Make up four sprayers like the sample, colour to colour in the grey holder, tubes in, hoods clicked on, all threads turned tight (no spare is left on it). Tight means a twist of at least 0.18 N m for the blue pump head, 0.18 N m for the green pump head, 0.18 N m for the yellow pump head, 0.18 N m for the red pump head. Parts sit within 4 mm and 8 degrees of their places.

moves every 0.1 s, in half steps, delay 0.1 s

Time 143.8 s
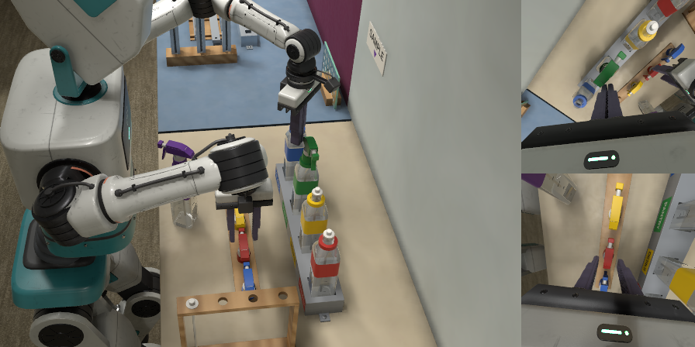C544 R498788499500600500599500513044e497674440 L531747544500600500455500411002e472675590

L563502476501462498500
L537498464
L514480478
L500460496501502498540
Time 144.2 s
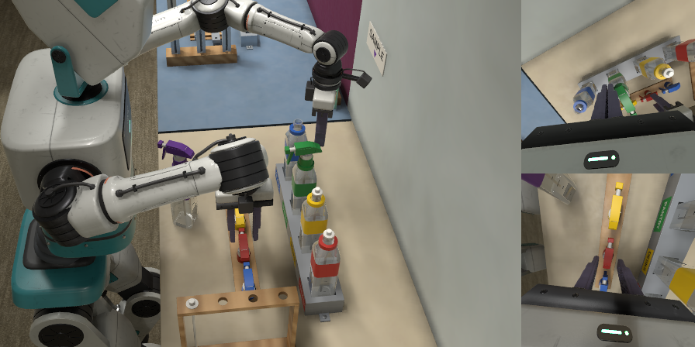C544 R498788499500600500599500513044e497674440 L544747540499600500484500401002e479678577

L483458497
L470470488
L462484481e485478519
L463496479e487484518
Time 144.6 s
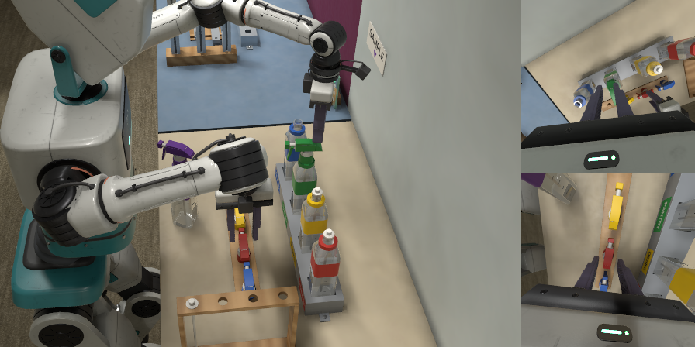C544 R498788499500600500599500513044e497674440 L541739539500600500483500401037e477674578

L477500488e494492510
hold
L498500499
hold
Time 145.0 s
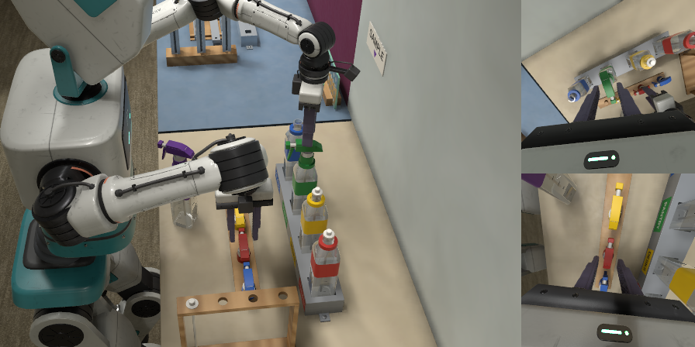C544 R498788499500600500599500513044e497674440 L536738536500600500483500401042e476671580

L500502500500498500500
L502514501500482500500
L502530501500462500500
L500536500500468500500
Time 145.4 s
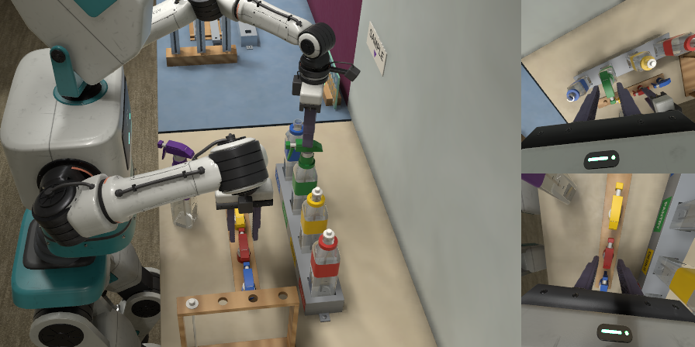C544 R498788499500600500599500513044e497674440 L536739536500600500489500401042e476672580

L500534500500486500469
L500520500
hold
hold
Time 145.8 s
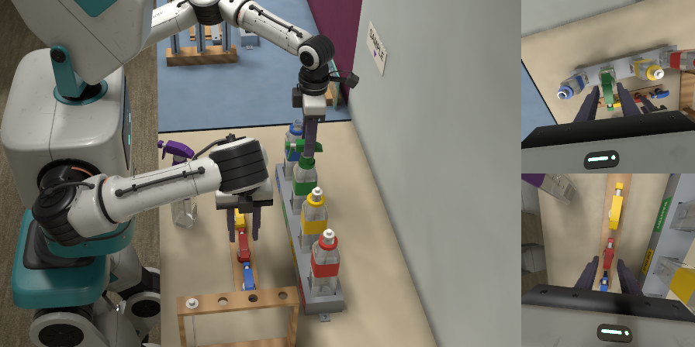C544 R498788499500600500599500513044e497674440 L536746536500600501504501400042e476674581

L500500500
hold
L500500500500502500500
L500502500500522500500
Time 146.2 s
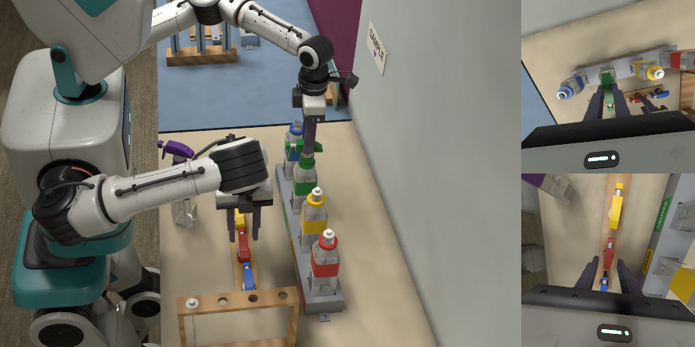C544 R498788499500600500599500513044e497674440 L536746536500600500503500400020e476674581

L500502500500546500500e500502500
L500502500500570500500
L500502500500588500500
L500502500500594500500e502508504
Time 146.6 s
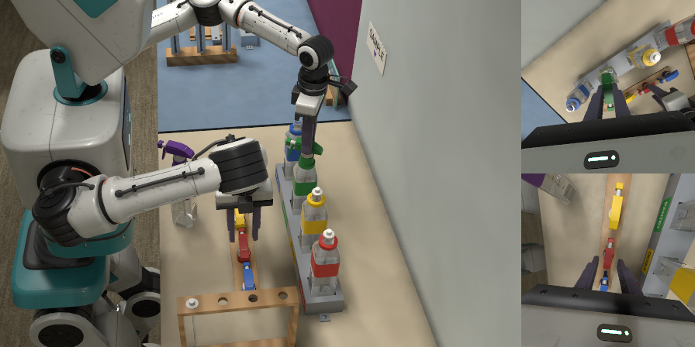C544 R498788499500600500599500513044e497674440 L536746536500600500463500407020e476675581

L500502500500596500500
L501502498500598500500
L501502498500596500500e502510501
L500502500500578500500
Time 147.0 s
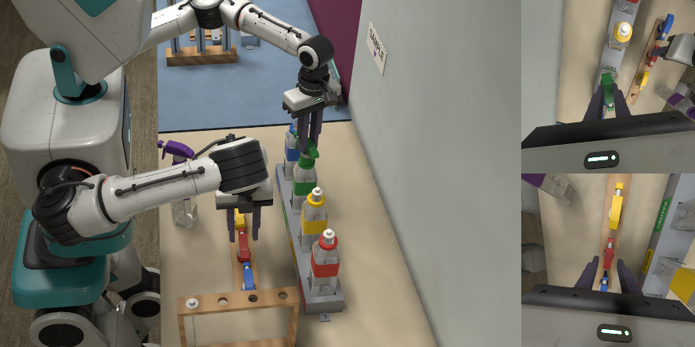C544 R498788499500600500599500513044e497674440 L536746536500600500410500456020e477678582

L500502500500554500500
L501502498500532500500
hold
hold
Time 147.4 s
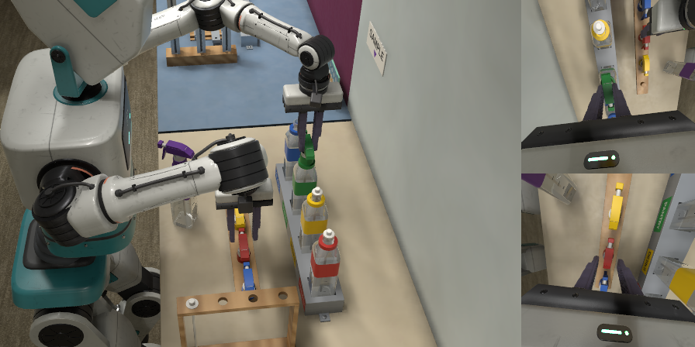C544 R498788499500600500599500513044e497674440 L536746536500600500401500487020e477679582

R500524500e507524500 L500502500500506500516
R502544501e513548499
R502546501e511544502
R500536500e507534500
